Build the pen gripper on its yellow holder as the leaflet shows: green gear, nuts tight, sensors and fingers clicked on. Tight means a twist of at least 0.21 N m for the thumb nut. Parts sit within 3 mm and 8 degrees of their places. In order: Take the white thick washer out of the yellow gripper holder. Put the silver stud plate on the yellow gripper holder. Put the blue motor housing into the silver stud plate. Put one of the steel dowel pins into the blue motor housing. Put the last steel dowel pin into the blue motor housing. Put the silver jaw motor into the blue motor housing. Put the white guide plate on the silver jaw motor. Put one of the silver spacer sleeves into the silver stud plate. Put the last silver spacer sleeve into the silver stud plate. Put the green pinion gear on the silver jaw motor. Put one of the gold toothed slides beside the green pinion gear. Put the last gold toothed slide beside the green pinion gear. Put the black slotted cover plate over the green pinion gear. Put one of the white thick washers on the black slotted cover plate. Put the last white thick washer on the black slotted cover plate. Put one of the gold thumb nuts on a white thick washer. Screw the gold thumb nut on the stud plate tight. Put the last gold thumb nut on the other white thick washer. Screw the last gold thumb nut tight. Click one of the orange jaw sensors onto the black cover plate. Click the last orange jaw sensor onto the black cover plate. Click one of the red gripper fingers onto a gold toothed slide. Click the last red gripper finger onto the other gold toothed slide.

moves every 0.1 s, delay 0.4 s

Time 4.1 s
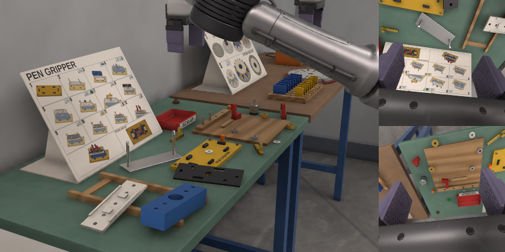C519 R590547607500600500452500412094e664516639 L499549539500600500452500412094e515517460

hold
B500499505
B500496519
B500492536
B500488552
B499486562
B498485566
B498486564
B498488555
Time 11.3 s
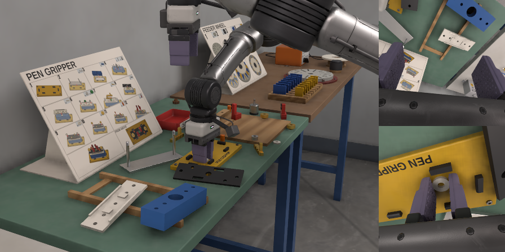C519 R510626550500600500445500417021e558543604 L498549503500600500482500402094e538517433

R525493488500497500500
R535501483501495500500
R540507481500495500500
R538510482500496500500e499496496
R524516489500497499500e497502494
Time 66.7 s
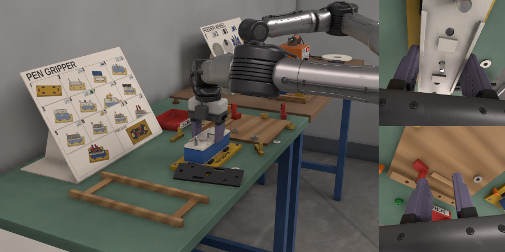C519 R552597631500600500528500404030e629545658 L513614560501600501588500452056e533551482

R493509489 L499482498e500487498
R487516480 L494477489e498482490
R483521474e472496493 L488478479
R481526469e466495490 L481484465
R480526467e465498489 L477490456
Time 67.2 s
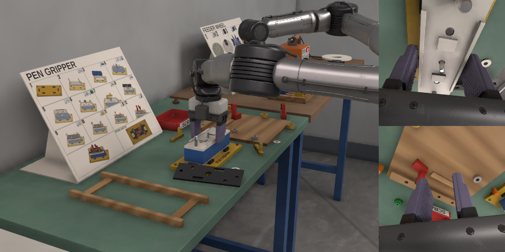C519 R552598630500600500528500404030e628545658 L514614560500600500588500452062e533550483

R481526467 L474493451
R482524470 L474494450
R486518478 L474495450
R491512485 L474495451e498498462
R496506492 L474494452e500496465
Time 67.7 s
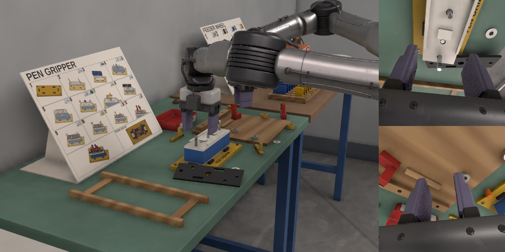C519 R542611615500600500528500404033e609544653 L505604544500600500588500452062e530543466

L474494452e502497465
L474494451e503497467
R500500501 L474494451
L475494452
L476495455
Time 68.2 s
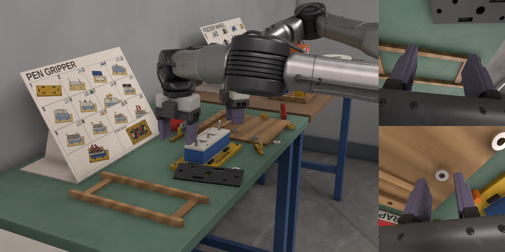C519 R537618606500600500528500404033e601546649 L492601521500600500588500452062e529542449

L481496465
L487497476
L494498488500500500500
R500500500 L498500496
hold
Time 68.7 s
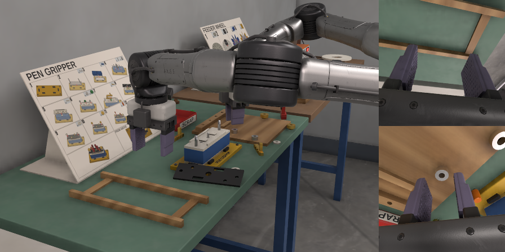C519 R536618606500600500528500404033e601546649 L479598496500600500588500452062e530542434

hold
R500506500
R500512500
R500517500
R500516500
